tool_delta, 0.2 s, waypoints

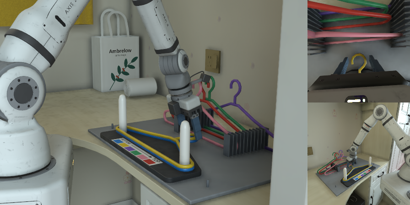R 111 364 1187, 25 96 14, 49 0 -87, 64. Base. Camera 413, 0 22 97, 100 0 0

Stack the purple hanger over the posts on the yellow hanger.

R513500454500500500500 B500500500
